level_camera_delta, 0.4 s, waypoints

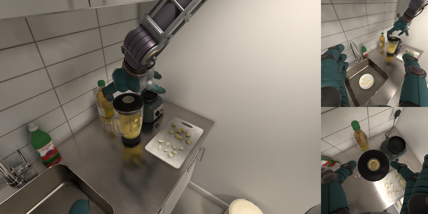R -124 438 638, -24 81 53, 89 -3 45, 125, tips 0 -82 232, 37 164 206, 0 71 235, -37 159 211. L -229 300 71, -25 25 94, 97 6 24, 202, tips 0 120 232, 37 -117 234, 0 -117 234, -37 -117 234. Camera 740, 3 63 78, 100 -5 0

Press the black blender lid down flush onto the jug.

R500503499501500501470t500513500i500499500m500481500r500505495 L500500500500500500500
